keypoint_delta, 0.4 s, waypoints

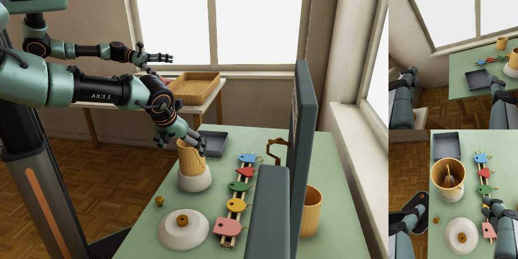R -65 378 646, 16 86 48, 95 0 -32, 108, tips 0 -63 145, 12 62 147, -12 62 146. L -159 254 1162, 91 32 -25, -35 29 -89, 126, tips 0 75 145, 12 -74 147, -12 -74 147. Base. Camera 578, -4 45 89, 100 8 0

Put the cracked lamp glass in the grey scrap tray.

R504500532504479528513480527t500501500i500500500m500500501 L500500500 B500500500
